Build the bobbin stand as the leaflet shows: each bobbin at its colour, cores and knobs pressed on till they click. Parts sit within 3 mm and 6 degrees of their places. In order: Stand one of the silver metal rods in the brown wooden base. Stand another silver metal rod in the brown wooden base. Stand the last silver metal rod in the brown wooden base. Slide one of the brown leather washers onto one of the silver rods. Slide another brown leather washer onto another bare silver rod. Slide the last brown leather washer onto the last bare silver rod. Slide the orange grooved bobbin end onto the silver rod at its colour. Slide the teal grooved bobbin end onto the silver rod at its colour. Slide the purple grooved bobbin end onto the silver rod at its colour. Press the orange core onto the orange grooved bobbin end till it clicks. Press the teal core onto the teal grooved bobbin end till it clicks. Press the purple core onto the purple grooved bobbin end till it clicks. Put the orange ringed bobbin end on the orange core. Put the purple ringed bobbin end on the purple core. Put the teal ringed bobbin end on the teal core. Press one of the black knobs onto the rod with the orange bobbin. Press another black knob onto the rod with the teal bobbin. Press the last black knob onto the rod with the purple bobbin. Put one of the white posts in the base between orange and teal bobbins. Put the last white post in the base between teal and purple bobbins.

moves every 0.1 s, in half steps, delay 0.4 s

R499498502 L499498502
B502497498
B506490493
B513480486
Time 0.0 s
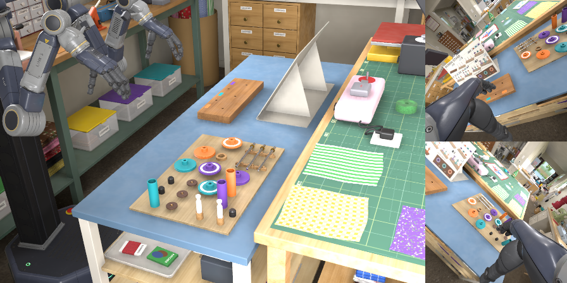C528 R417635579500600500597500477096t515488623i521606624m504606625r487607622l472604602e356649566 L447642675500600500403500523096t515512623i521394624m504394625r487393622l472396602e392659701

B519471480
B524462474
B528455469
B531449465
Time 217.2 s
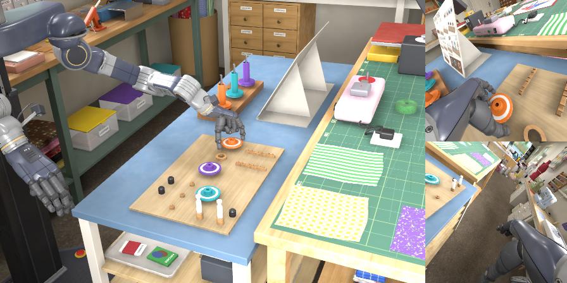C528 R401657479500600500586500448096t515488623i521606624m504606625r487607622l472604602e338671485 L505694605515597479419500442051t515499625i515409625m506456574r490460566l478461559e431660663

Lt500501500i500501500
L498498500t500495500i501508500m500500499
Lt500488500i501515500m500500497r500500497l501499498
Lt500482499i501519499l501499497
Lm500500497r500500497
Lt501482499i501519498m500500497r500500497l501500498
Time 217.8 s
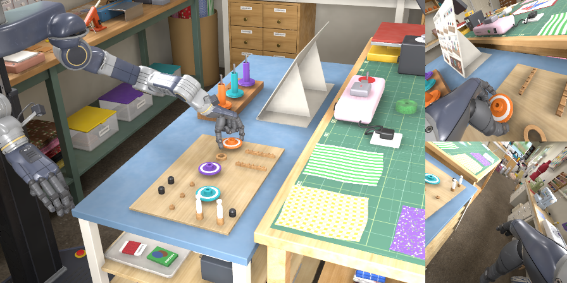C528 R401657479500600500586500448096t515488623i521606624m504606625r487607622l472604602e338671485 L505693605515597479419500442047t515496625i515413625m506456574r490460566l478461559e431660663

L498496500t502482499m500500497l501500498
L498488500m500500497r500500497l500500498
L498476500m500500497l500500498
L498464500m500500497r500499497l500500498
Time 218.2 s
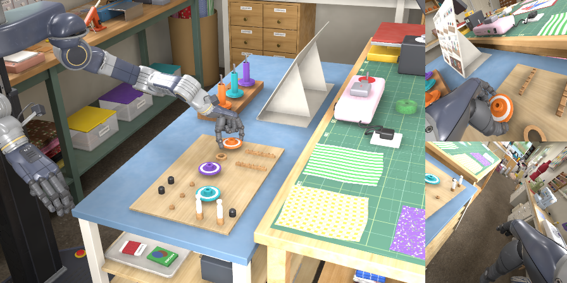C528 R401657479500600500586500448096t515488623i521606624m504606625r487607622l472604602e338671485 L505693605515597479419500442043t515494624i515415625m506456570r490460562l479460556e432660663

L498458500
L498458502t501482499m500500497r500499498l500499498
L498466502e512482501
L498480500e510484503
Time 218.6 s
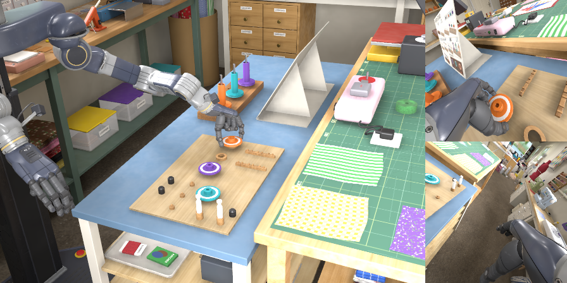C528 R401657479500600500586500448096t515488623i521606624m504606625r487607622l472604602e338671485 L505690604515597479419500442044t515494625i515415625m506456566r490460559l479460554e433659663

Lm500499499r499499499l500499499
hold
hold
L497486518
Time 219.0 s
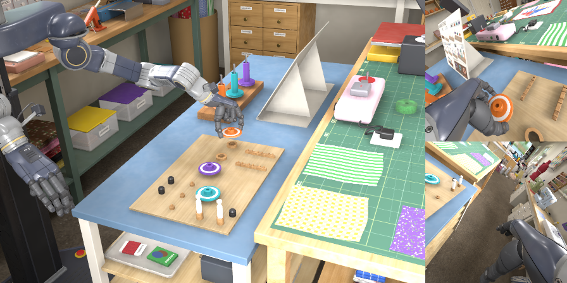C528 R401657479500600500586500448096t515488623i521606624m504606625r487607622l472604602e338671485 L505682604515597479419500442044t515494625i515415625m506456563r490459557l478459552e435655664

L494472538
L492462562
L489456578
L489452587e467484550
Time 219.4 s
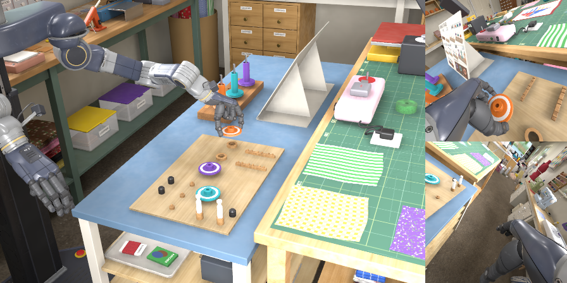C528 R401657479500600500586500448096t515488623i521606624m504606625r487607622l472604602e338671485 L505681606515597479419500442044t515494625i515415625m506455562r490458556l478458551e435655665

L489452589e465480550
L489452589e465480546
L489452587e466482540
L489450587e466480536
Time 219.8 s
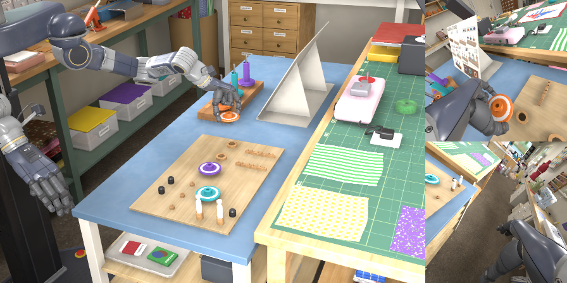C528 R401657479500600500586500448096t515488623i521606624m504606625r487607622l472604602e338671485 L504672621515597479419500442044t515494625i515415625m506455562r490458556l478458551e428653674

L489450589e468480532
L489452589e468478532
L489454587500500502500
L489454586
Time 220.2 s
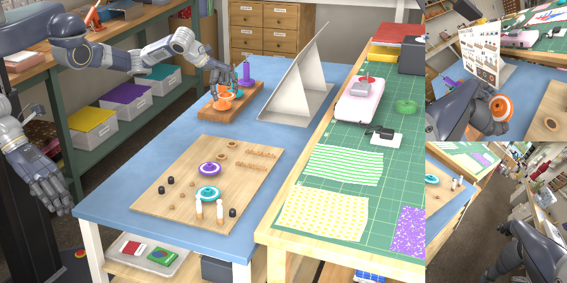C528 R401657479500600500586500448096t515488623i521606624m504606625r487607622l472604602e338671485 L501661643515597479419500442044t515494625i515415625m506455562r490458556l478458551e420649684

L489462578
L493490554
L494516528
L495516510
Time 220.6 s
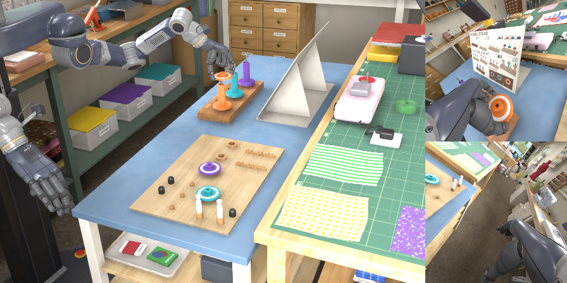C528 R401657479500600500586500448096t515488623i521606624m504606625r487607622l472604602e338671485 L499652660514597479419499442044t515494625i515415625m506455562r490458556l478458551e413644690

hold
L498498500t500482499r500499499
hold
L498500498
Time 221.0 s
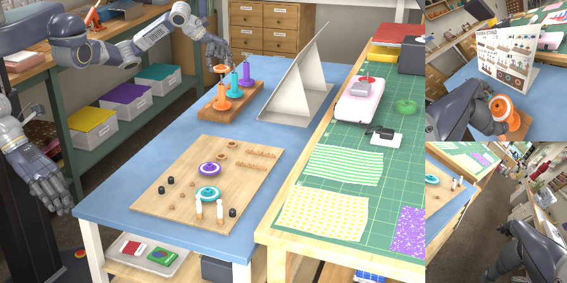C528 R401657479500600500586500448096t515488623i521606624m504606625r487607622l472604602e338671485 L499653668514597478419499442044t515494625i515415625m506455562r490458556l478458551e409646691

L498504496500500498500
L496508494e494504502
L496512496502500498500
L496514500
L498522500
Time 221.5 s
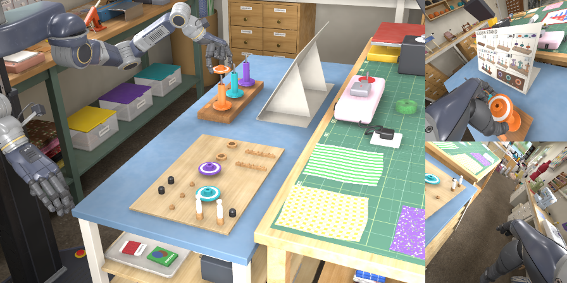C528 R401657479500600500586500448096t515488623i521606624m504606625r487607622l472604602e338671485 L499653668514597479419499442044t515494624i515415625m506455562r490457556l478458551e409646691

L498530500
L498532500
L496530500
L496516500
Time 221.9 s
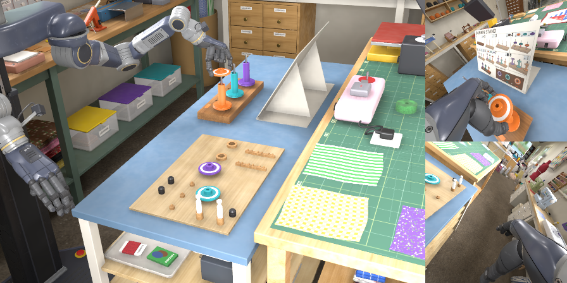C528 R401657479500600500586500448096t515488623i521606624m504606625r487607622l472604602e338671485 L499656667515597480419500442044t514494624i515415625m506455562r490457556l478458551e408648691

L498504500
hold
hold
hold
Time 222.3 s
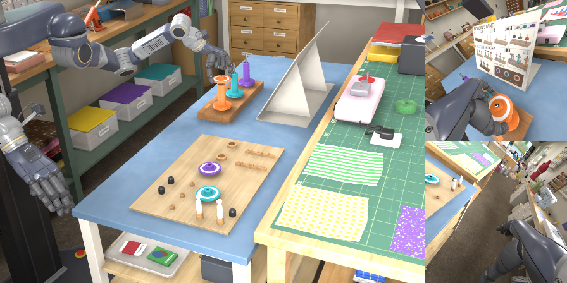C528 R401657479500600500586500448096t515488623i521606624m504606625r487607622l472604602e338671485 L499663667515597480419500442044t514494624i515415625m506455562r490457556l478458551e406652690

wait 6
L496498500498500500500
hold
L496504500
L496508500
L498506500
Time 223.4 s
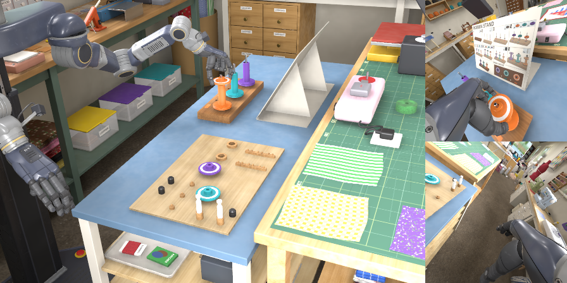C528 R401657479500600500586500448096t515488623i521606624m504606625r487607622l472604602e338671485 L499663667515597479419500442044t514494624i515415625m506455562r490457556l478458551e406653690

hold
hold
hold
hold
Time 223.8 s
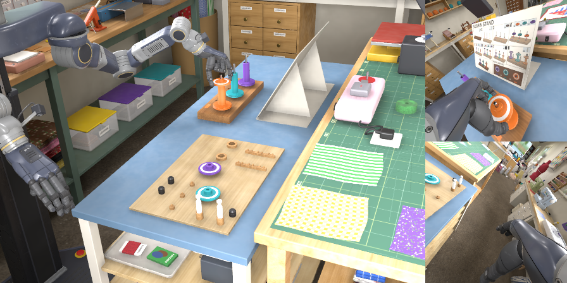C528 R401657479500600500586500448096t515488623i521606624m504606625r487607622l472604602e338671485 L499665667515597479419500442044t514494624i515415625m506455562r490457556l478458551e405654689

L496502500
L496506500t501486500i501514499
L498504500t500495500i500505500e498496502
Lt500501500i500499500
Lt500502500i500498500
Lt500503500i500497500
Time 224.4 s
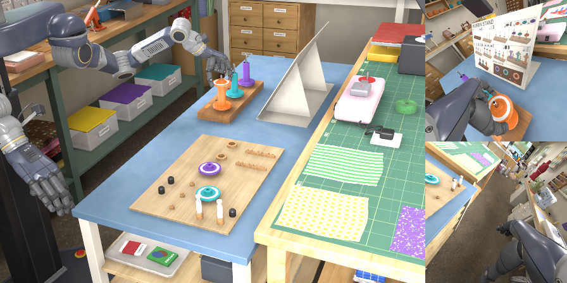C528 R401657479500600500586500448096t515488623i521606624m504606625r487607622l472604602e338671485 L498666667515597479419500442044t514494624i515415625m506455562r490457556l478458551e405654689

Lt500504500i500496500
Lt500506500i500492500m500501505r500502504l500501504
Lt501503500m500501506r500501504l500501503
Lm500499507r500502507l501502506
Li501500500m500500506l500500503
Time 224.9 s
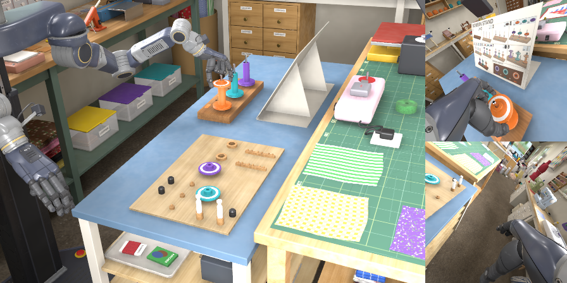C528 R401657479500600500586500448096t515488623i521606624m504606625r487607622l472604602e338671485 L499666667515597479419500442049t514498624i514412625m506455562r490457556l478458551e404653690

Lm500500505r500500504l500500503
Lm500501504r500500502l500500502
L498494500r500500502
L496474498r500500502
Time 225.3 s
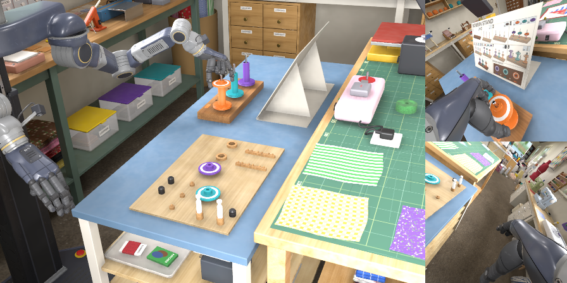C528 R401657479500600500586500448096t515488623i521606624m504606625r487607622l472604602e338671485 L499666667515597479419500442056t515501624i514405625m506456569r490459562l478460556e404653690

L497458490l501500501
L493466455500498500500r500500501
L489482419500496500500e539488488
L486496399500496500500l500501501e545492481
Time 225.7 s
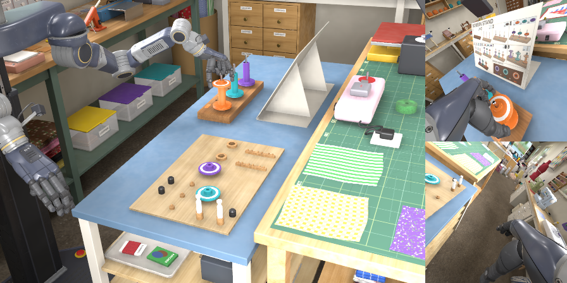C528 R401657479500600500586500448096t515488623i521606624m504606625r487607622l472604602e338671485 L498664667515597479419500442055t515501624i515406625m506457574r490460565l478460558e405652690

L486504395500496500500e550496473
L486508393500496500500e556498467
L486508393500496500500e560498459
L486510395e561498453
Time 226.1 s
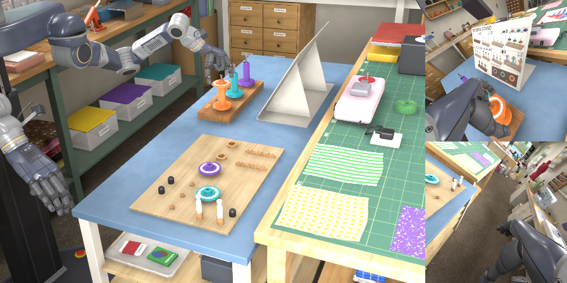C528 R401657479500600500586500448096t515488623i521606624m504606625r487607622l472604602e338671485 L497659655516597479420500440055t515501624i515406625m506457574r490460566l479460559e413650688

L486514395500496502500e561498447
L486518397e560500439
L486520397500496500500e556502435
L486524397e550504429
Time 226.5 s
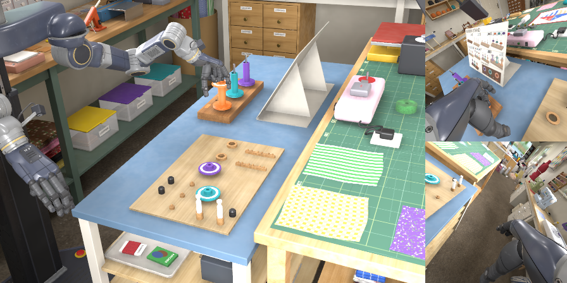C528 R401657479500600500586500448096t515488623i521606624m504606625r487607622l472604602e338671485 L495661632516597480422500438055t515501624i515406625m506457574r490460566l478461560e425649680

L486528397498496500500e546504425
L488530401
L488532401500496500500
L486534401
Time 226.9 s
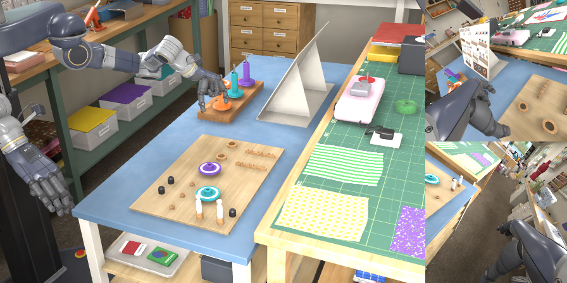C528 R401657479500600500586500448096t515488623i521606624m504606625r487607622l472604602e338671485 L492666609516597480424500436055t515501624i515406625m506457574r490460566l478461560e437650665

L486536401500498500500e523504415
L487536407500496498500e517500419
L489536417e510502424
L491540445498498500500
